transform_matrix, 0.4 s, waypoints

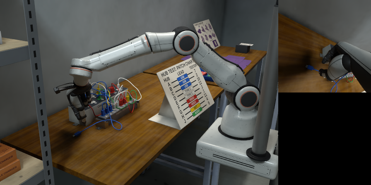R 681 334 957, -13 -13 -98, 88 -48 -6, 11, tips 21 43 177, 26 89 178, 6 62 106, -14 57 93, -30 55 85. Base. Camera -199 1270 1560, 49 -80 -36, -85 -52 1
matrix: 0.460 0.878 -0.133 0.681 0.870 -0.476 -0.130 0.334 -0.178 -0.056 -0.983 0.957; gripper: 0.011; thumb: 0.021 0.043 0.177; index: 0.026 0.089 0.178; middle: 0.006 0.062 0.106; ring: -0.014 0.057 0.093; little: -0.030 0.055 0.085
base: 0.000 0.000 0.000

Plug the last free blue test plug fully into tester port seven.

matrix: 0.536 0.842 -0.055 0.677 0.844 -0.536 0.019 0.332 -0.014 -0.057 -0.998 0.935; gripper: 0.012; thumb: 0.020 0.043 0.177; index: 0.027 0.089 0.178; ring: -0.014 0.058 0.093; little: -0.030 0.055 0.084
